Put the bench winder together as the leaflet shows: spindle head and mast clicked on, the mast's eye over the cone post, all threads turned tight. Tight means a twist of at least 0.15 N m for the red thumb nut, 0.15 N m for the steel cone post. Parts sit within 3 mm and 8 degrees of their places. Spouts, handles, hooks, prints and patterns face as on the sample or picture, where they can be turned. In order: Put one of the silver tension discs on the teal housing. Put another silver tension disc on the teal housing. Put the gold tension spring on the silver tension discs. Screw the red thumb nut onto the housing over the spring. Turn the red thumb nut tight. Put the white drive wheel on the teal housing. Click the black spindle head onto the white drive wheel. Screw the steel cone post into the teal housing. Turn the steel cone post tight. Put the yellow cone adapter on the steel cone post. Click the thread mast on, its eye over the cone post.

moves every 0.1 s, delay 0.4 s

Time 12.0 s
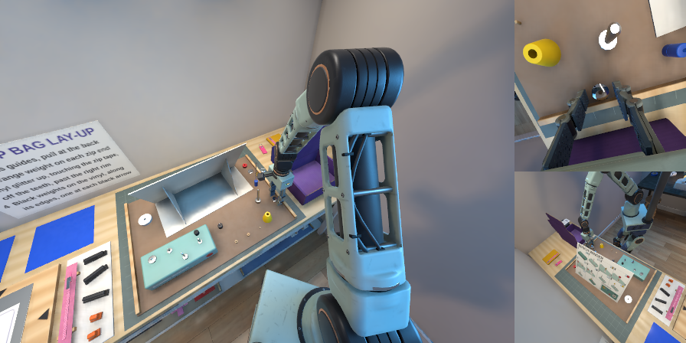C549 R521668360496600499451499587046e531526311

hold
hold
hold
R500491500
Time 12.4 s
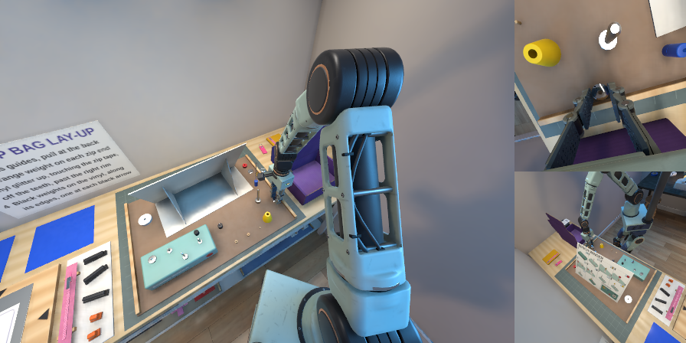C549 R521668360496600499451499587029e531526311

R499482498
R492476489500496500500
R484475479499490500500
R476474469500486499500
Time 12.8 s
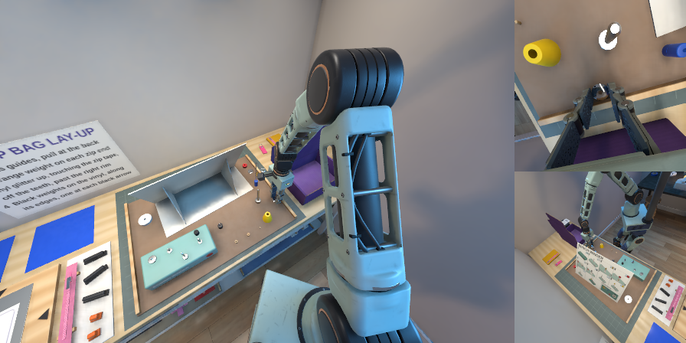C549 R521668360496600499451499587028e531526311

R470475463500483500500
R469475459499482500500
R470476460499482500500
R469476460499482500500
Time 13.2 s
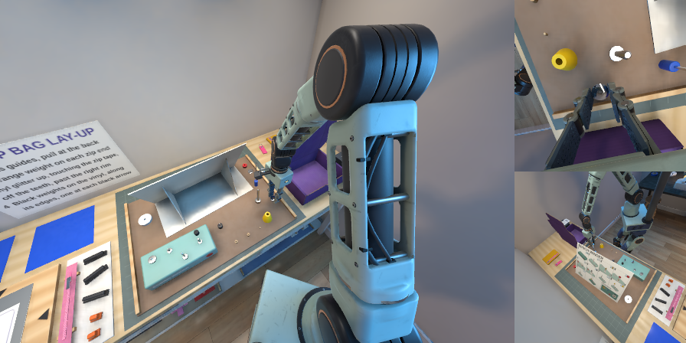C549 R517658354497600499443499582028e531519304

R468476460499482500500
R469476460499482500500
R469476460499482500500
R469477461499482501500
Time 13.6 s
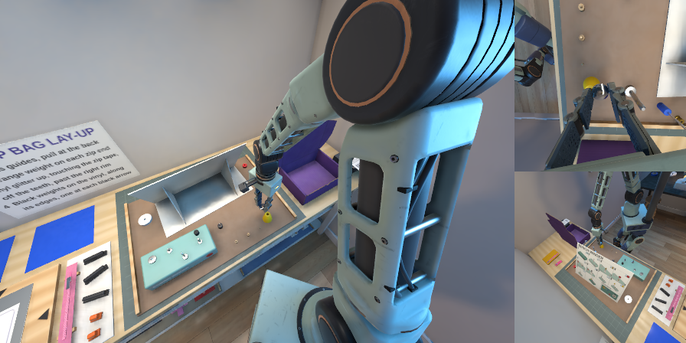C549 R503647336497600499423499564028e528510289

R468480463499482501500
R464486467499481500500
R459493471499482500500e494501500
R454501476499482500500e486505511
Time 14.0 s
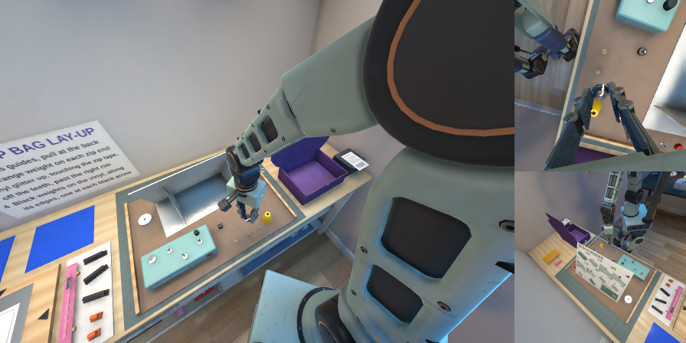C549 R492638321498600498410499544028e528504274

R451507479499482501500e477508517
R447511481499482501500
R448513484500483501500
R450514486500483501500
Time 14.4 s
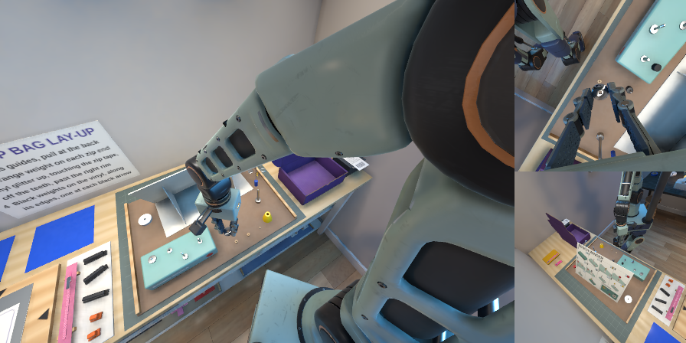C549 R476631306499600498402499518028e527502267

R454512486500484502500
R465509489500488502500
R477506493500492501500
R489503497
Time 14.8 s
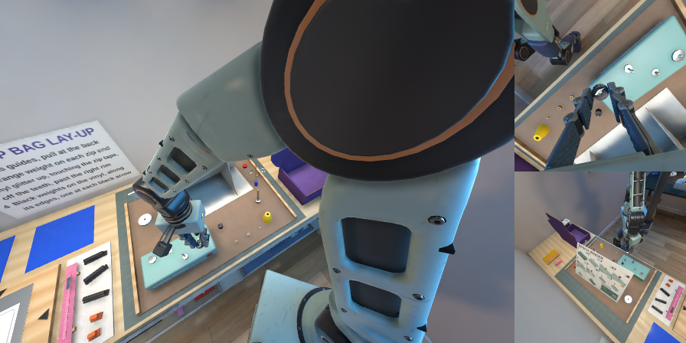C549 R452636297500600497401500488028e515508275

hold
hold
hold
hold
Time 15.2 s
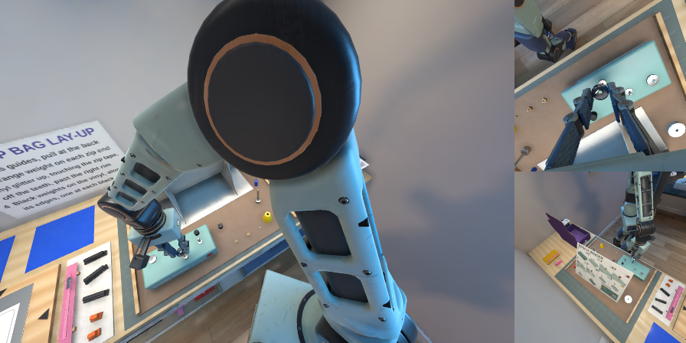C549 R438640292500600497404499472028e504514280

R500502501
R499504501
R499505502
R500505502
R500505502
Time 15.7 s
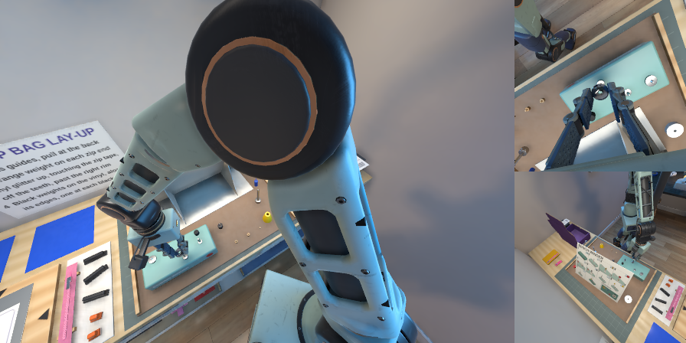C549 R438640292500600496404499472028e504514280

R500505501
R500504500
R500504500
R500504500
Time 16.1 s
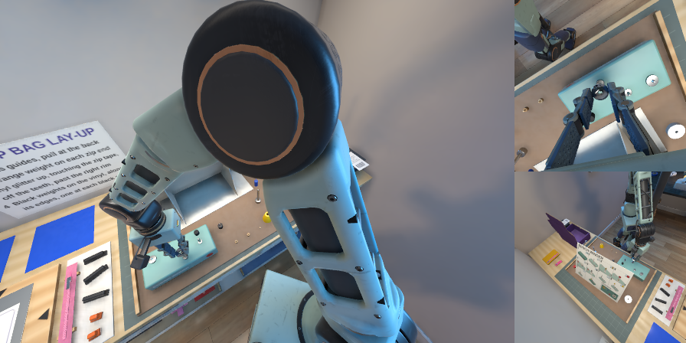C549 R438642293500600496404499472028e503515281

R500505500
R500506500
R500505501
R500505501
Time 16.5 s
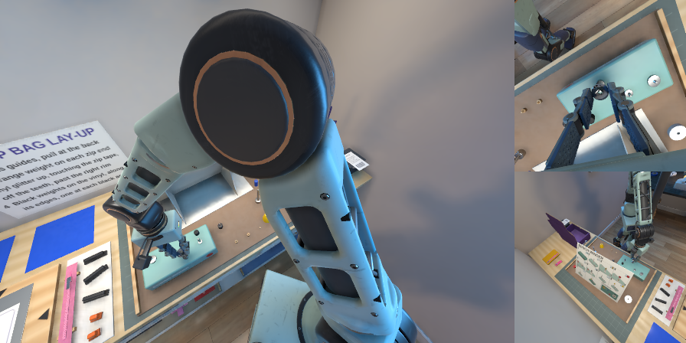C549 R438644293500600496404499472028e502516282

R500505500
R500506500
R500498500
hold
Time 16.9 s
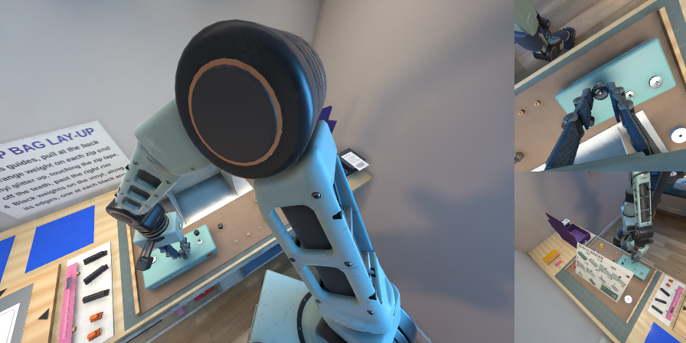C549 R438646293500600496404499472028e501517283

hold
hold
hold
hold
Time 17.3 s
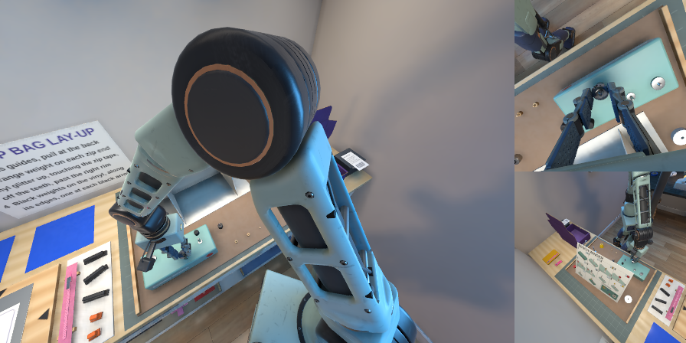C549 R438647293500600497404499472028e500517283

R500501501
R500504501
R500506500
R500507500
R500505500
R500505501
R500505501
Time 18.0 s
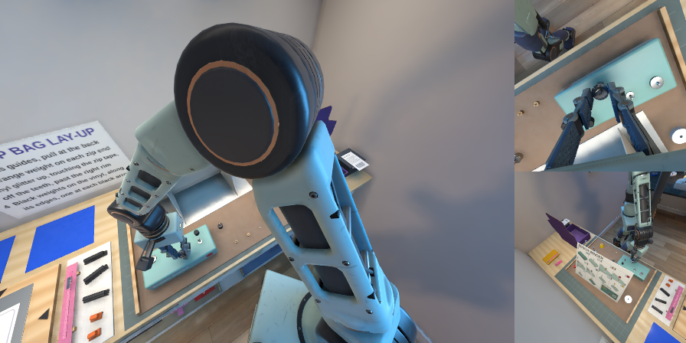C549 R437647293500600496404499472028e500517283

R500505501
R500505500
R500506500
R500506500
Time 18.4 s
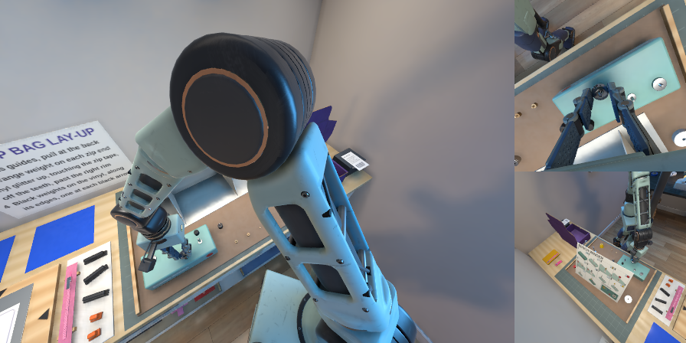C549 R437650293500600496404499472028e499518284

R500506501
R500504501
hold
hold
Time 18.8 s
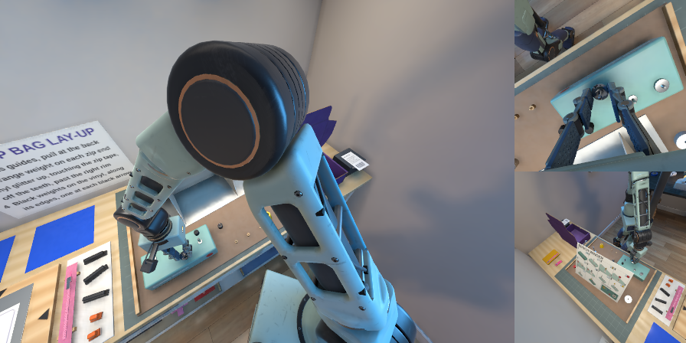C549 R437652293500600497404499472028e498519284

R500500500500499500513
hold
hold
R500500500
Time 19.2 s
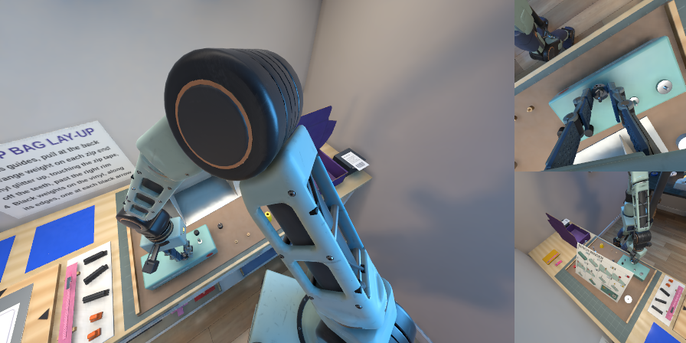C549 R437653293500600496404499472028e497520285

hold
hold
R500496500
R500488500
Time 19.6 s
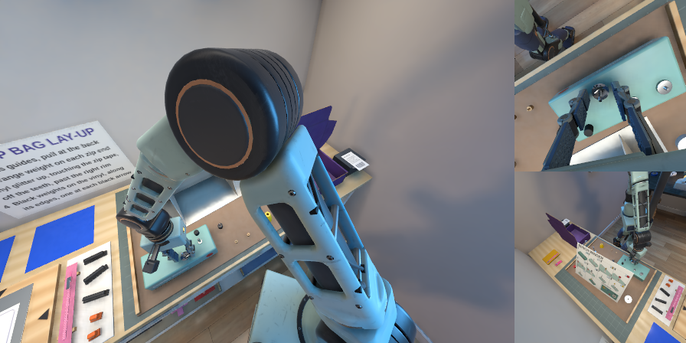C549 R437653293500600496404499471042e497520285

R501475502501501500504
R502463506500503500500
R504457515500506500500
R507458528500510499500
R509459535499513499500
R510459537499514500500
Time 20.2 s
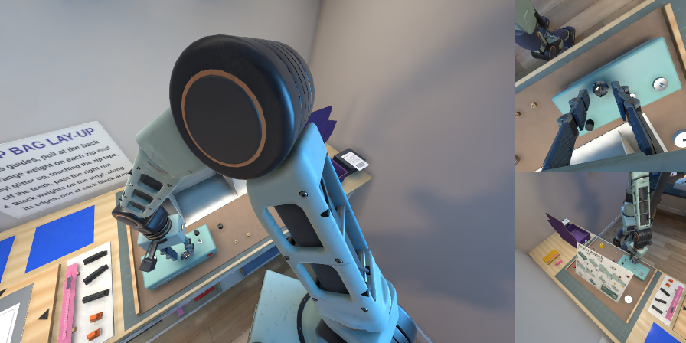C549 R438648294500600497404499472044e500517283

R511460538500514500500
R512463538500513499500
R515466541500513499500
R519469542500515500500
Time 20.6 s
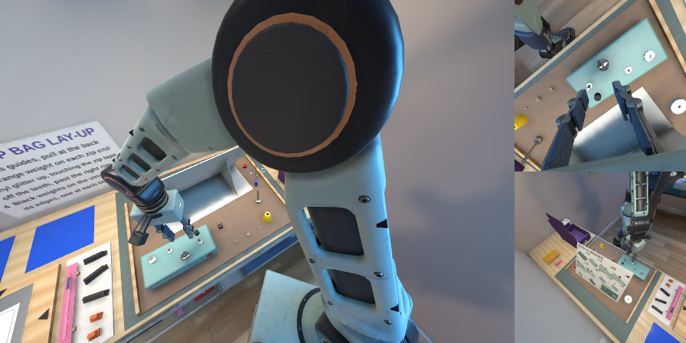C549 R440630304500600497401499485046e509511280

R521472543500516500500
R522474544500515500500
R524477545500514499500
R525477545500514499500
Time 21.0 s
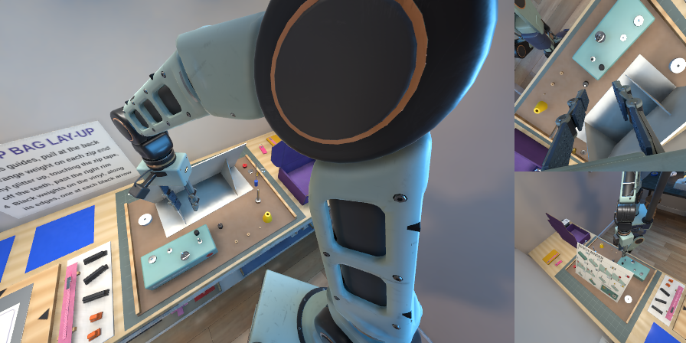C549 R446613321499600496400499505046e515509280

R525478544500515500500
R525480545500516500500
R528488545500516500500
R531499545500516500500
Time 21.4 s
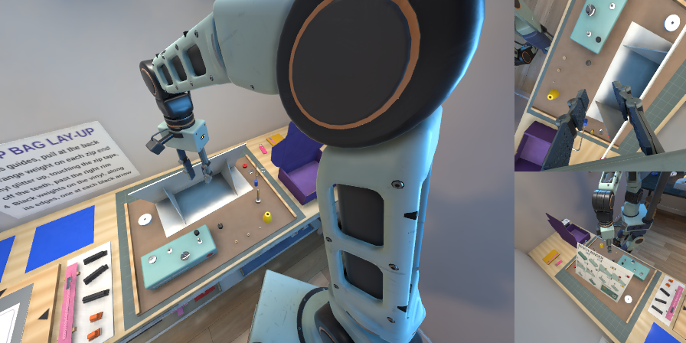C549 R456601340498600496404499527046e519510284

R532510542500516500500
R532520539501515499500
R533527537501515499500
R532529535501515500500
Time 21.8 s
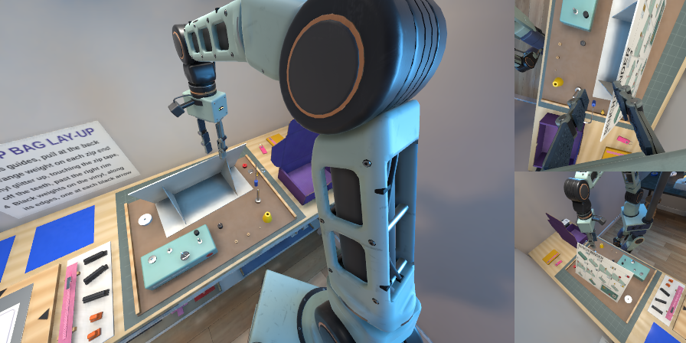C549 R467593359497600496413499549046e520513291

R532530535501515500500
R531532533500515500500
R525537531500515500500
R518542528501516500500
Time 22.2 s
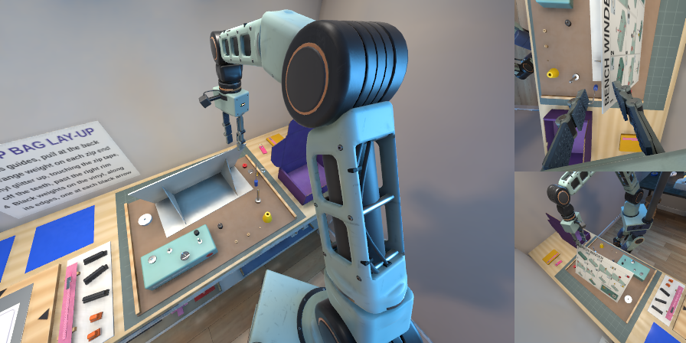C549 R481600376497600497426500568046e522519301

R509548522501516500500
R501552516501515500500
R494554512501515500500
R491554510501515500500
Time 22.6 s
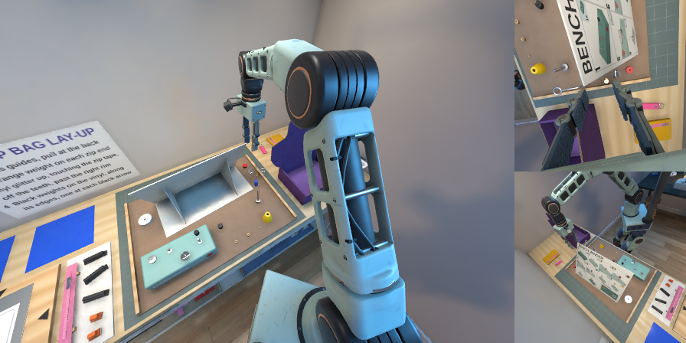C549 R494614391496600497444500583046e524528311

R491553510501514500500
R491551509501513500500
R493542507501511500500
R495530505501508500500
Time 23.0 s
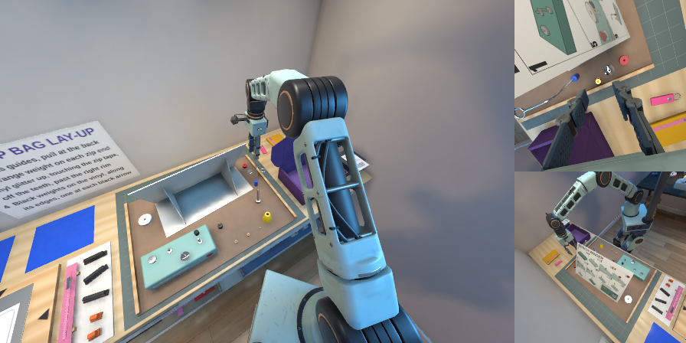C549 R495636399495600498465500594046e521539320

R497517503501505500500
hold
hold
hold
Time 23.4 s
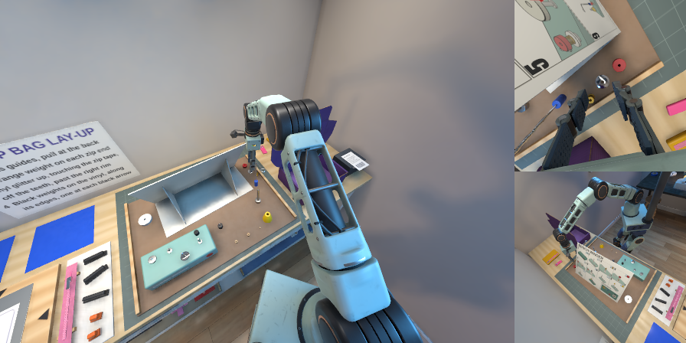C549 R492658403495600499483500599046e517552326

R500500500
R500501500
R499507500500502500500
R499513500499504500500
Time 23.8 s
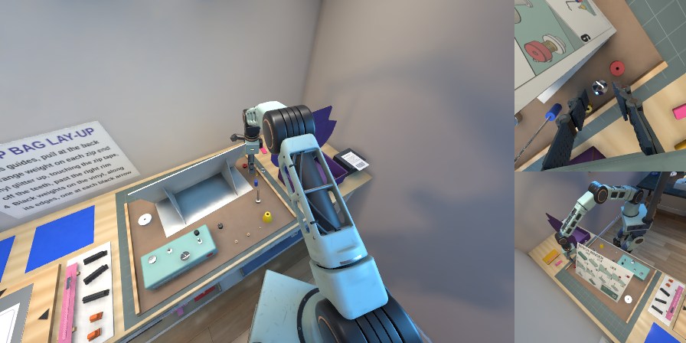C549 R491662404495600500488499599046e516554327

R499514500
R500511500
R500506500
hold
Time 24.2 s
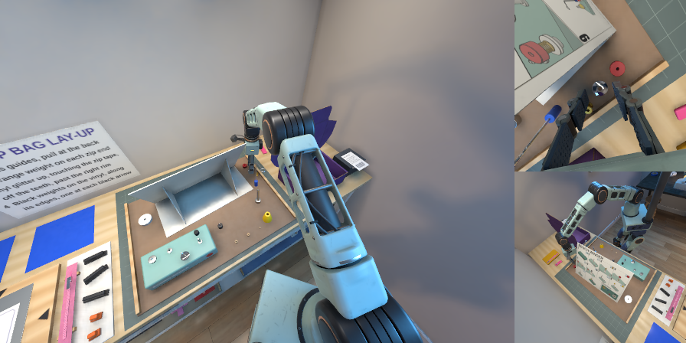C549 R490664404495600500490499599046e516555328

hold
R500501500500500501472
hold
R500501500500500500500
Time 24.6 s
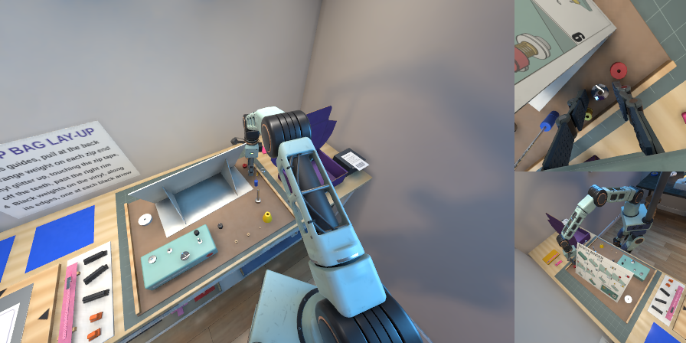C549 R490668404495600500491500600046e515558329

hold
hold
hold
hold
hold
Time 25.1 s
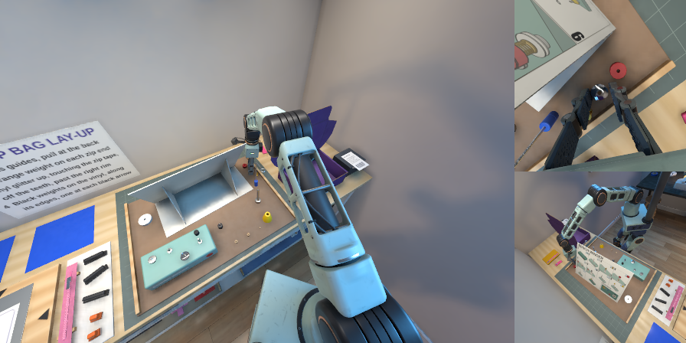C549 R490668404494600500491499600029e516558329

R500492500
R500482500
R500467500
R500456500
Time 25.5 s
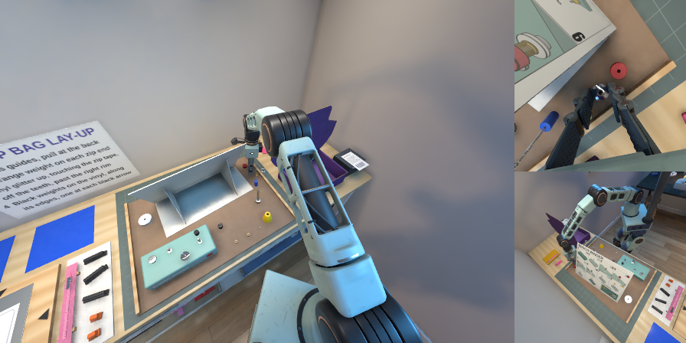C549 R490668404495600500491499600028e515558329

R500448501
R500445500
R502446496
R505449491500499500500
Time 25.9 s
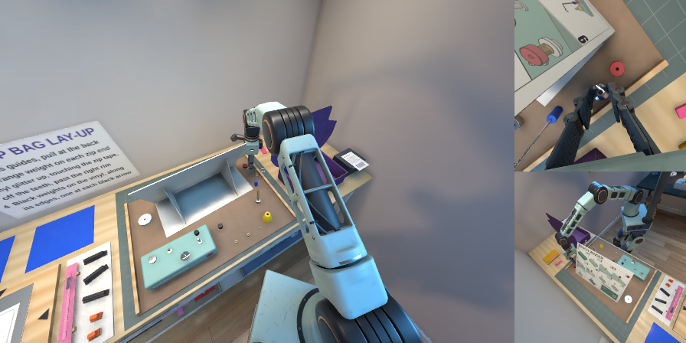C549 R490661403494600500491499600028e516553327

R510458482500493500500
R514469474499486500500e516468479
R517480468499482500500
R519487463499481500500
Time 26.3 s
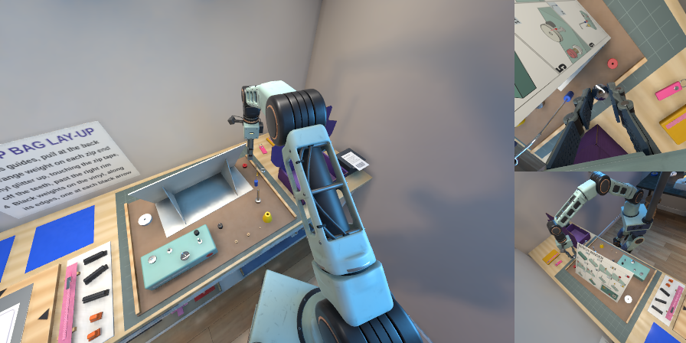C549 R491638403494600500491499600028e517543322

R514492457499481500500
R508495455499481499500
R499498460499481499500
R491500467499481500500
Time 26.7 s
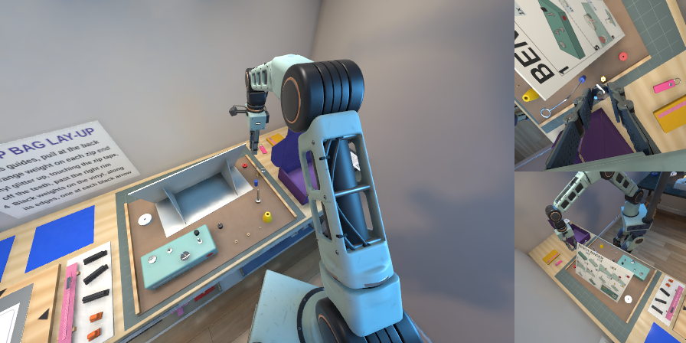C549 R497623393494600500474499597028e523528312

R483503469499481500500
R477504468499481500500
R473504466500481500500
R472504466500481500500
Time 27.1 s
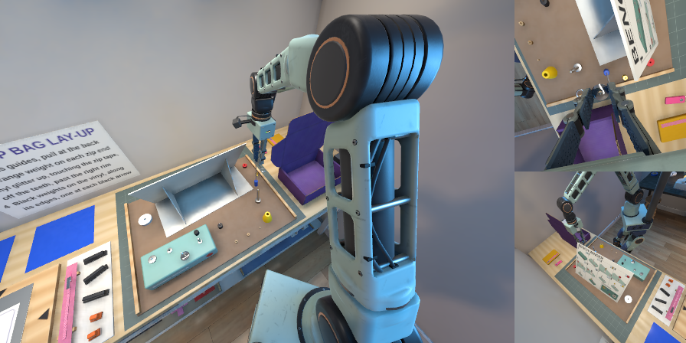C549 R500621375495600499448499585028e528516299

R471504465499481500500
R470505465499481500500
R470505465500481500500
R470504465500481500500
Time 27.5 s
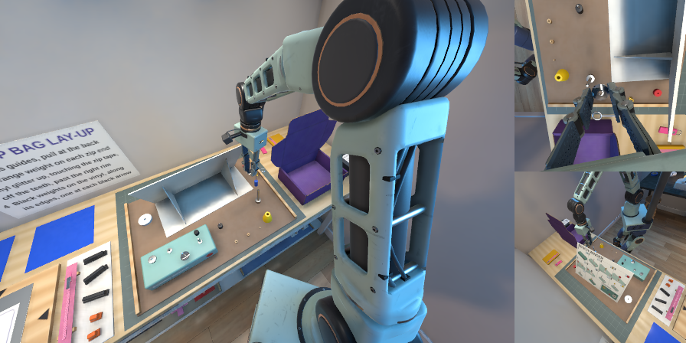C549 R491622361496600497426499567028e527512292

R471505465499481500500
R471505466499481500500
R473505467500481501500
R474506469500482501500
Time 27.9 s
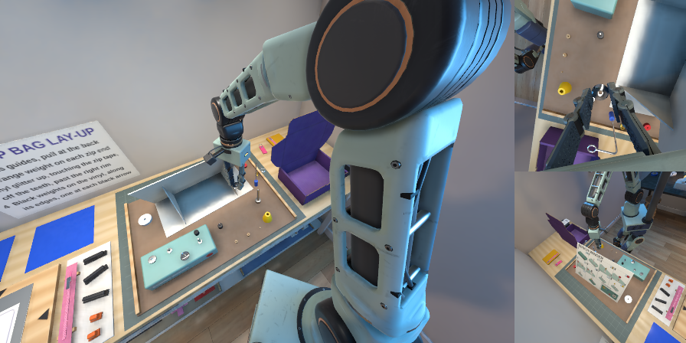C549 R480624347497600496411500546028e524510287

R474509467499482500500
R472511466499481500500
R471513464500481500500
R472515463500481501500
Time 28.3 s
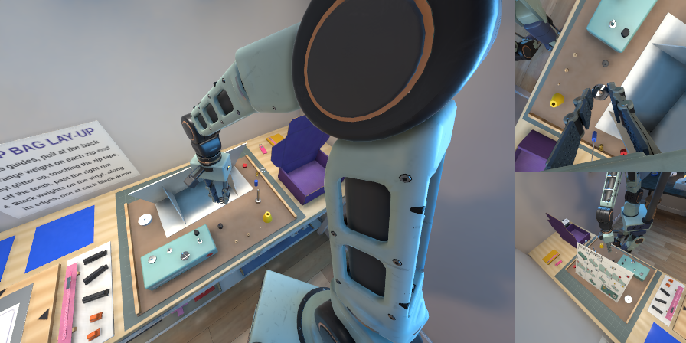C549 R466627330499600496401500515028e521509283

R472516464500481501500
R474516466500481500500
R475516468500482500500
R477515470499484501500
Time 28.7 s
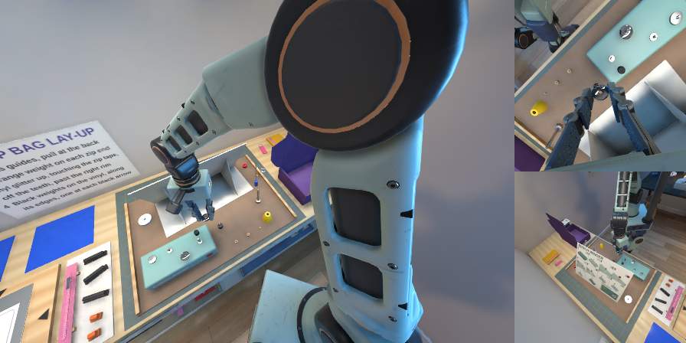C549 R454631316501600495401500487028e515510283

R483511477499488501500
R489507485500492501500
R494503493500496500500
hold
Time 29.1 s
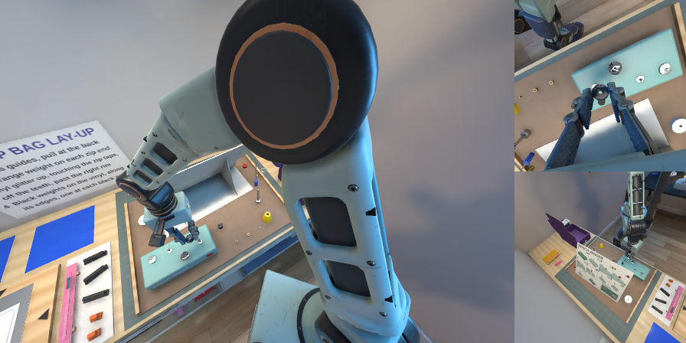C549 R443638300502600496408501460028e507514283

hold
hold
hold
R500502500
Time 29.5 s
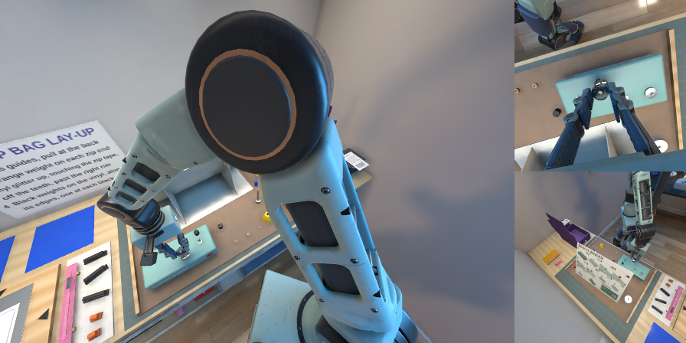C549 R437642293503600496414500448028e502516283

R500504500
R500505500
R500505500
R501505500
